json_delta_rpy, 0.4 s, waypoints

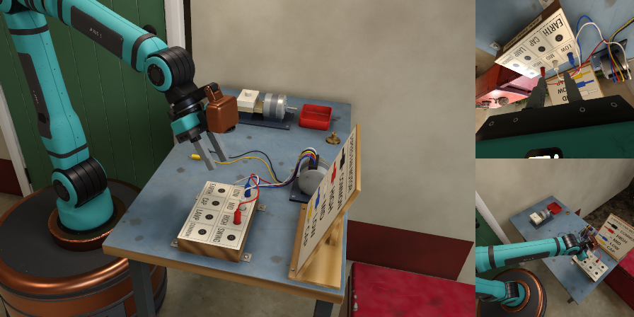R 605 -171 143, 54 -17 -83, 30 95 0, 34. Camera 870 -898 650, -24 80 -54, 95 30 2

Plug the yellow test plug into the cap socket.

{"arm": {"position": {"x": -53.4, "y": 81.0, "z": 16.4}, "rotation": {"roll": 9.3, "pitch": 26.7, "yaw": 11.0}}}
